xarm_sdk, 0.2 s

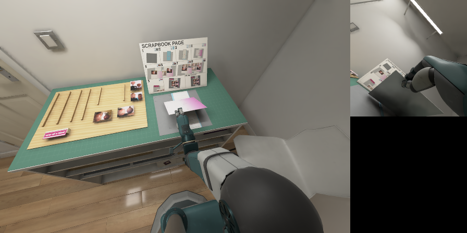R 47 591 100, 0 94 -34, 0 34 94, 0, tips 15 40 124, 21 49 125, 5 50 125. Base. Head 77 55. Camera -44 244 576, 13 56 -82, 98 -22 0
arm.set_servo_cartesian([46.6, 591.0, 100.3, 110.0, 0.0, 179.8])
arm.set_gripper_position(0)
arm.move_thumb(15.4, 40.2, 124.2)
arm.move_index(21.1, 49.4, 125.4)
arm.move_middle(5.0, 50.0, 125.3)
base.move(0.0, 0.0, 0.0)
head.move(77.3, 55.0)

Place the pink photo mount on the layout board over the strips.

arm.set_servo_cartesian([46.6, 588.8, 95.0, 110.0, 0.0, 179.9])
arm.move_thumb(23.0, 78.3, 103.1)
arm.move_index(18.1, 23.4, 110.4)
arm.move_middle(5.0, 35.6, 116.9)
base.move(0.2, 0.0, 0.0)
